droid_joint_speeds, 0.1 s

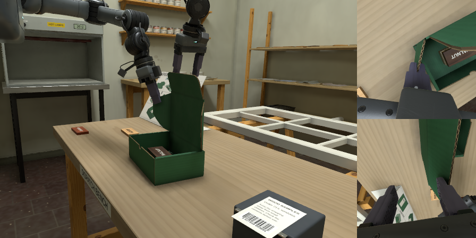R joints 102 18 -102 79 -70 20 61, 559 -29 296, -1 26 -96, -100 -7 -1, 67. L joints 90 30 -102 109 -62 -17 127, 489 57 194, 27 -21 -94, -62 -79 0, 2. Torso joints 488. Camera 124 -830 339, 44 87 -22, 89 -45 2

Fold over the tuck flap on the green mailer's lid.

[-0.10, 0.14, -0.08, 0.40, 0.20, -0.20, 0.24, 0.28, -0.02, 0.00, -0.02, -0.02, 0.03, -0.02, -0.03, 1.00, 0.014]
